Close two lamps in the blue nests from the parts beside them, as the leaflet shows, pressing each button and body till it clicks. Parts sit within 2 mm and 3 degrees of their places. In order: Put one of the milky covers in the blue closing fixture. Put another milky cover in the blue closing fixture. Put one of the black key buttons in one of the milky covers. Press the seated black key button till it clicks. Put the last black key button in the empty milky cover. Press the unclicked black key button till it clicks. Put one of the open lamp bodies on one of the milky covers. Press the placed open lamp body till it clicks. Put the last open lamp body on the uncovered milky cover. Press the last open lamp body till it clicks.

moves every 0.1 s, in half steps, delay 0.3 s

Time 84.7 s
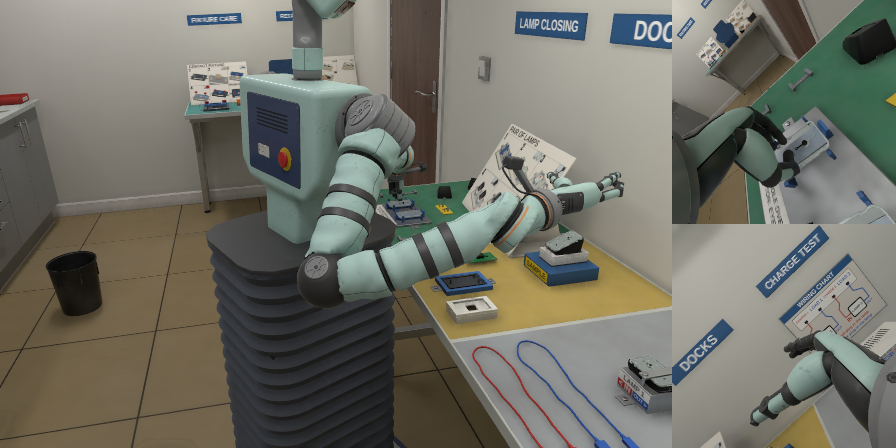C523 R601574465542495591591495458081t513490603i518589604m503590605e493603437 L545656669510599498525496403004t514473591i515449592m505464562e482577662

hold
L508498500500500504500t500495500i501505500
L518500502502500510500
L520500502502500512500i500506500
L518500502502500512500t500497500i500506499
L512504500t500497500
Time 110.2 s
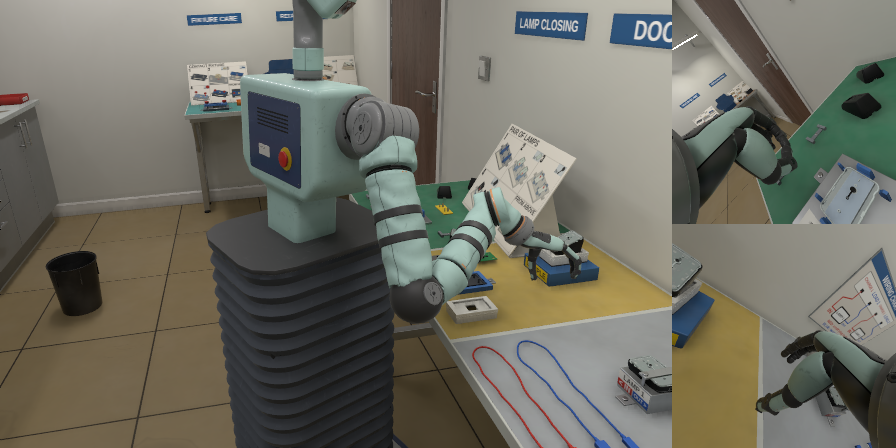C523 R609639504524597502594477473064t513501605i518578605m503578605e529620456 L542634680524594524488527405000t515467590i517458591m506463557e453604657

B518540500
B521545500
B523550501
B524554501
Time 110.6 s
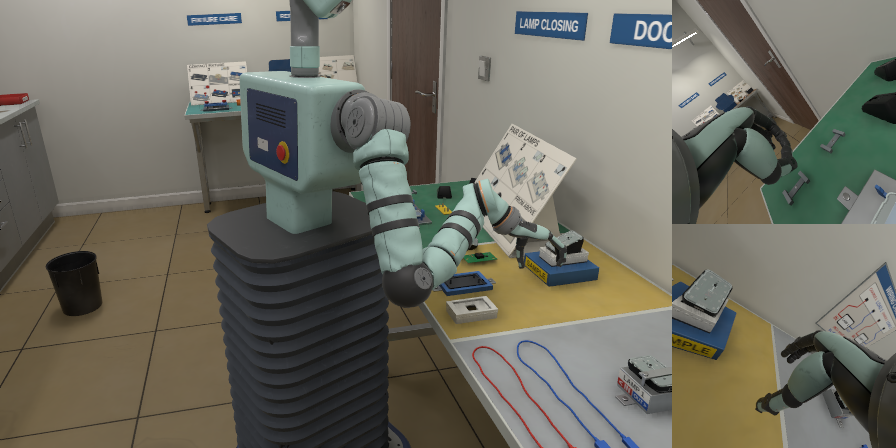C523 R606638520524597502594477474064t513501605i518578605m503578605e527620472 L539634696524594524488527405000t515467590i517458591m506463557e450604674

B526557500
B527560500
B528562501
B529564501
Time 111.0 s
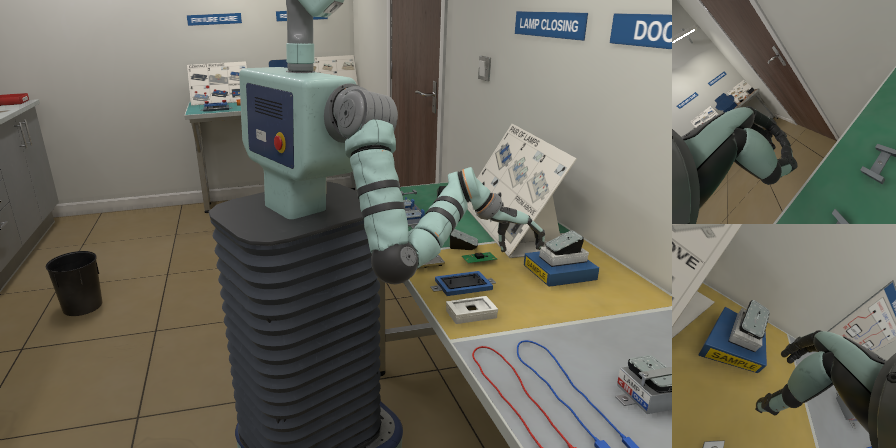C523 R602638544524597502594477474064t513501605i518578605m503578605e522620497 L534634720524594524488527405000t515467590i517458591m506463557e445604699

B530565501
B530565501
B530565501
B529565500
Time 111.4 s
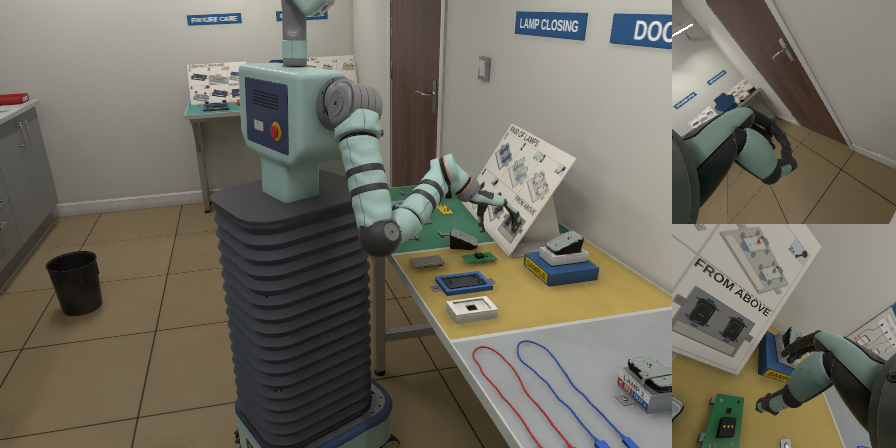C523 R597638574524597502594477474064t513501605i518578605m503578605e517620528 L529635750524594524488527404000t515467590i517458591m506463557e440604729

B529564500
Li500501499 B528562501
B527559501
Lt500499499 B526556501
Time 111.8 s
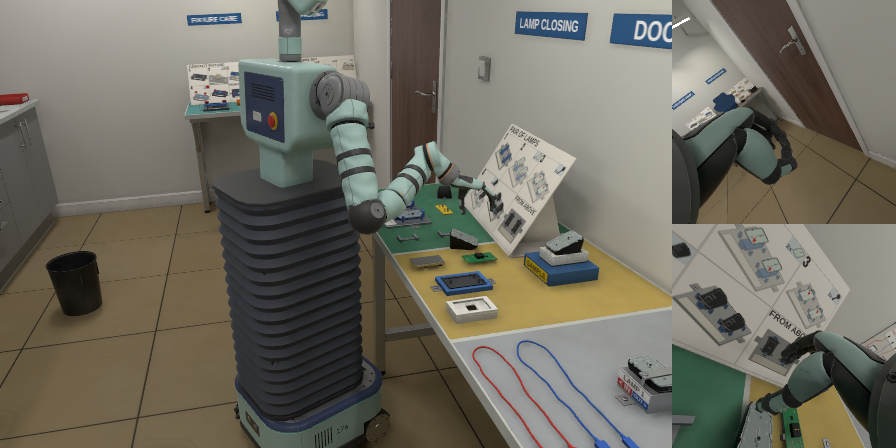C523 R592638602524597502594477474064t513501605i518578605m503578605e513620551 L523635778524594524488527404000t515467590i517458591m506463557e435604752

B524553501
B522549500
B520544500
B518539500
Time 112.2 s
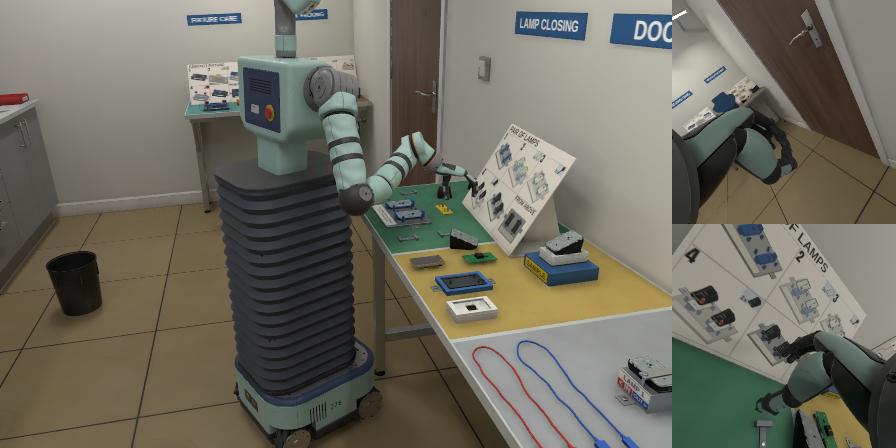C523 R586638634524597502594477474064t513501605i518578605m503578605e507620586 L517635810524594523489527404000t515467590i517458591m506463557e428604787

Lt500498500 B516534501
B513529501
B510523500
Li500502499 B508517500
